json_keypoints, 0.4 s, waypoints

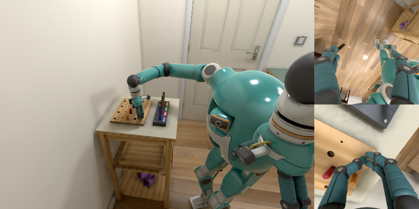R 465 -303 904, -6 8 -99, -11 99 9, 0, tips 0 -9 145, 12 6 147, -12 3 146. L 318 371 1203, 0 0 -100, 0 -100 0, 126, tips 0 75 145, 12 -74 147, -12 -74 147. Base. Camera 562 499 1525, -21 -81 -55, -97 26 -1
{"right": {"points": [473.0, -312.9, 1023.3, 466.3, -312.7, 903.0, 464.2, -292.9, 904.9], "thumb": [0.0, -8.6, 145.5], "index": [11.5, 5.8, 147.4], "middle": [-11.5, 2.7, 145.9]}, "left": {"points": [317.5, 370.9, 1322.8, 317.6, 297.7, 1202.9, 317.5, 443.8, 1202.7], "thumb": [0.0, 75.1, 145.4], "index": [11.5, -74.0, 146.6], "middle": [-11.5, -74.0, 146.6]}, "base": [0.0, 0.0, 0.000]}

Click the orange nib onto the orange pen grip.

{"right": {"points": [434.6, -342.3, 1082.8, 427.6, -342.1, 962.6, 425.5, -322.2, 964.4], "thumb": [0.0, -6.1, 144.7], "index": [11.5, 2.0, 146.1], "middle": [-11.5, 2.4, 146.5]}, "base": [-0.1, -0.1, 0.000]}
